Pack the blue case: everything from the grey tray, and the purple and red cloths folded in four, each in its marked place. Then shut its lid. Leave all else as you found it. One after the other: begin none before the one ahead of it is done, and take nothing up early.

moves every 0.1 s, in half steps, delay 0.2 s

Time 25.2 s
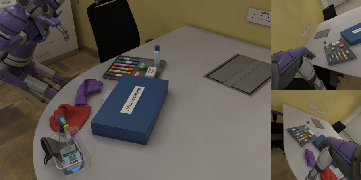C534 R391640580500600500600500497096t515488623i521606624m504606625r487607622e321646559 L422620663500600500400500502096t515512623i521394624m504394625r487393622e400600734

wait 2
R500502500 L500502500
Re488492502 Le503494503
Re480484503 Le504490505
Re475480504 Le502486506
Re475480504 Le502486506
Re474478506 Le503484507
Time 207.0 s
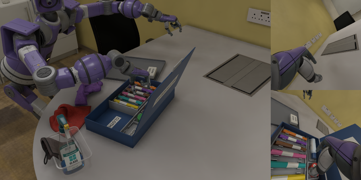C534 R499684523511599491585495553042t515508624i515586626m506544574r490540566e408643481 L555672659540592498408540505027t515482625i515424626m506456574r490460566e446639696

R511498591514532504500
R510496589514532504500
R510498589514532504500
R510498589512532503500t500499500
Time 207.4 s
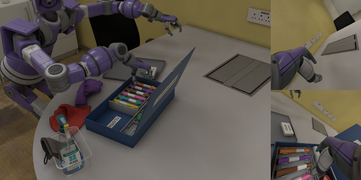C534 R501683542507600498595494531042t515507624i515586626m506544574r490540566e417644488 L555672659540592498408540505027t515482625i515424626m506456574r490460566e446639696

R511498591512532503500
R510498589512532503500i500501500e548504567
R510498589514532504500e545500569
R512500588514532504500e542502574
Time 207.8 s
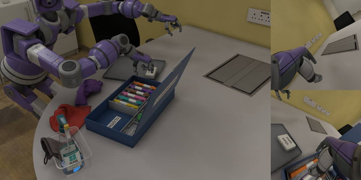C534 R503683561505600506600495508043t515507624i515586626m506544574r490540566e427647500 L555672659540592498408540505027t515482625i515424626m506456574r490460566e446639696

R513506592511530504500e539510584
R517516589510528502500e534512588
R525538580507520502500e525516582
R531558565506510501500e516520572
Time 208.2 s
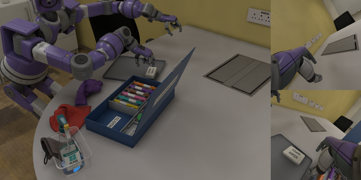C534 R505683580504599514599498485044t515507624i515587626m506544574r490540566e436648515 L555672659540592498408540505027t515482625i515424626m506456574r490460566e446639696

R528558547e510512551
R522546531e509500537
R513524516e504494517
hold
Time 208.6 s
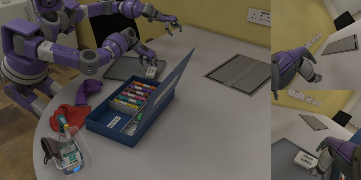C534 R511693595504598517597501475044t515507624i515587626m506544574r490540566e440651531 L555672659540592498408540505027t515482625i515424626m506456574r490460566e446639696

R500502500
hold
hold
R500506500
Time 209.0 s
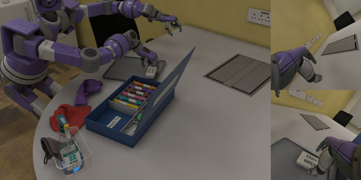C534 R512696597504598517597500475044t515507624i515587626m506544574r490540566e440650533 L555672659540592498408540505027t515482625i515424626m506456574r490460566e446639696

R498516501
R500526503
R502530506
R502528506
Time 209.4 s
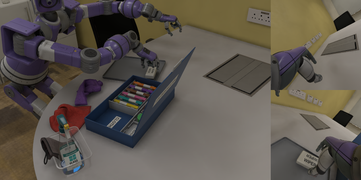C534 R512698597504598518597500475044t515507624i515587626m506544574r490540566e440651533 L555672659540592498408540505027t515482625i515424626m506456574r490460566e446639696

R501522504
R500518503
R501514502
hold
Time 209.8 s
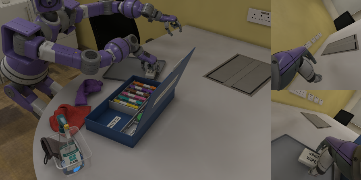C534 R512703598504598518597500476044t515507624i515587626m506544574r490540566e440654535 L555672659540592498408540505027t515482625i515424626m506456574r490460566e446639696

R500502500
hold
hold
Rt500503500i500499500
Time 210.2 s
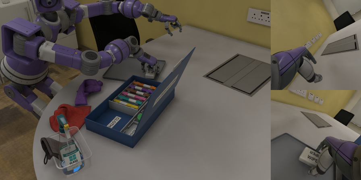C534 R512705598504598518597500476044t515507624i515587626m506544574r490540566e439655536 L555672659540592498408540505027t515482625i515424626m506456574r490460566e446639696

Rt500505500i500496500
Rt500505500
Rt500505500i500496500
Ri500496500
Rt500503500i500496500
Rt500503500i500496500
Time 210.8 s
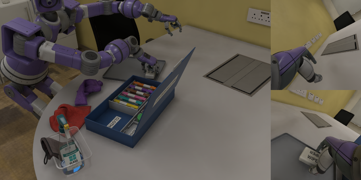C534 R512705598504598518597500475035t515513624i515582626m506544574r490540566e439655536 L555672659540592498408540505027t515482625i515424626m506456574r490460566e446639696

Rt500503500i500495500
Rt500504500i500495500
Rt500499500i500499500
Rt500505500i500495499r500500499
Rt500510499i501489498m500500497r500500497
Rt501515498i502485498
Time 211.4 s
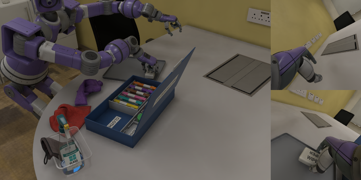C534 R512705598504598518597500475031t515515624i515578626m506544574r490540566e439655536 L555672659540592498408540505027t515482625i515424626m506456574r490460566e446639696

Ri502487498m500500497r500500497
Rt501516498i501486498m500500497r500500497
Rm500500497
Rm500500497r500500497
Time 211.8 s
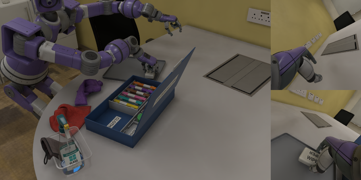C534 R512705598504598518597500475029t515516624i516576625m506544571r490540563e439655536 L555672659540592498408540505027t515482625i515424626m506456574r490460566e446639696

Ri502485497m500500497r500501497
hold
R500496500m500500497r500501497
R500478500
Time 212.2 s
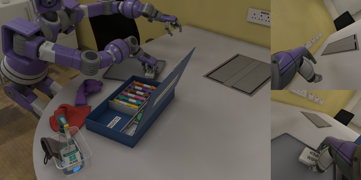C534 R512705598504598518597500476028t515517625i515576625m506544567r490541559e439655536 L555672659540592498408540505027t515482625i515424626m506456574r490460566e446639696

R500454500e509472495
R500426500m500501498r500501499e514440489
R498408494e515428483
R492414468499502498500
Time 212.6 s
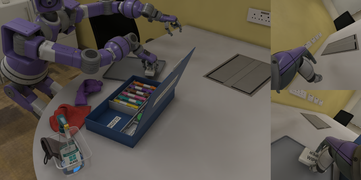C534 R512699598504598518597500475029t515516625i515576625m506544564r490541557e440652535 L555672659540592498408540505027t515482625i515424626m506456574r490460566e446639696

R485436440497504497500
R481464415497506497500
R478488405497506497500e471494413
R476498399499506496500e464510413
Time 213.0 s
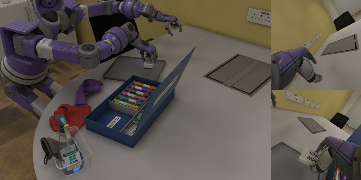C534 R511683589507598516596498474029t515516625i515576625m506545563r490542556e441641527 L555672659540592498408540505027t515482625i515424626m506456574r490460566e446639696

R474500398499506496500
R473500399497506497500
R474498398496508495500
R475500395497508497500e446500426
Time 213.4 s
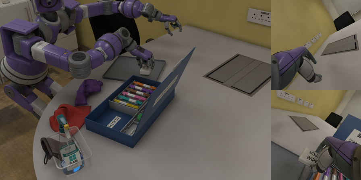C534 R506682569511598515595494469029t515516625i515576625m506545563r490542556e434643509 L555672659540592498408540505027t515482625i515424626m506456574r490460566e446639696

R474500398499506496500e442494428
R476498399498506494500
R476500399496506495500
R476500396497508497500
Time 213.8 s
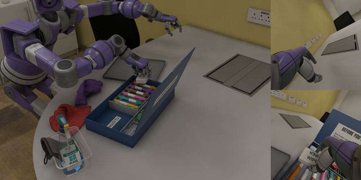C534 R501682547515598513593490465029t515516625i515576625m506545563r490542556e422643493 L555672659540592498408540505027t515482625i515424626m506456574r490460566e446639696

R474498398499508496500e432492450
R474498398499506496500
R476498399496506495500
R474500400496506495500
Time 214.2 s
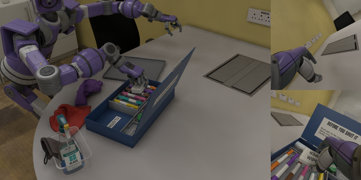C534 R496682525519598511591487460029t515516625i515576625m506545563r490542556e409643481 L555672659540592498408540505027t515482625i515424626m506456574r490460566e446639696

R476500399498508494500
R475500395499508496500e432488473
R474498398499508496500e436484477
R476498399498506494500e437490482
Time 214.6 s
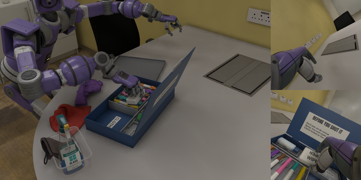C534 R491682504523597508588483456029t515516625i515576625m506545563r490542556e394642473 L555672659540592498408540505027t515482625i515424626m506456574r490460566e446639696

R476506399498506494500e443494487
R483528411498506494500e458502493
R490550423495506494500e472512497
R500560452496502495500e487518500
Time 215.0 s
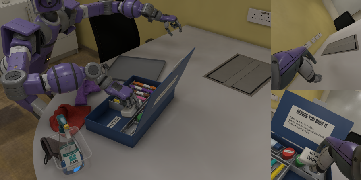C534 R486682483527596506585479452029t515516625i515576625m506545563r490542556e381640469 L555672659540592498408540505027t515482625i515424626m506456574r490460566e446639696

R504552473497500497500e498514501
R504530492e501510502
Rt502516497i501486498r500501500
R500500500
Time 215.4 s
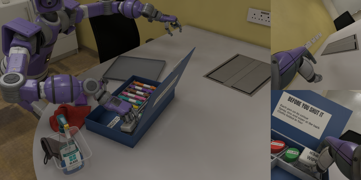C534 R486693473530595503584475452029t515516625i515576625m506545563r490542556e377642469 L555672659540592498408540505027t515482625i515424626m506456574r490460566e446639696

hold
R500500500
R500504500
R500510500
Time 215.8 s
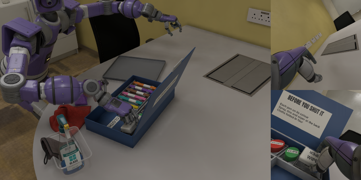C534 R486694473530595503584475452029t516517624i515577625m506545563r490543556e377643469 L555672659540592498408540505027t515482625i515424626m506456574r490460566e446639696

R500512500
R500512500
R500510500
R500510500
